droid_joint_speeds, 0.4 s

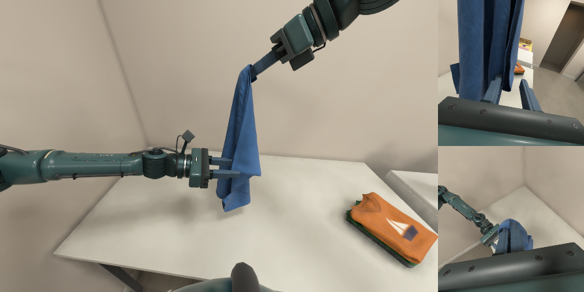R joints 148 29 -126 92 -16 43 -34, 484 -7 1384, 28 73 -62, 93 -36 -1, 3. L joints 86 56 -103 121 5 9 -106, 423 14 1151, 24 -96 -17, -97 -24 0, 36. Torso joints 495. Base. Head 8 35. Camera 117 12 1440, 81 11 -57, 14 -99 0

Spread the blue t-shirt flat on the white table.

[0.00, 0.00, 0.00, 0.00, 0.00, 0.00, 0.00, 0.98, -0.04, -0.04, 0.03, 0.02, -0.01, -0.06, -0.01, 0.67, 0.000, 0.000, 0.000, 0.000, 0.00, 0.00]
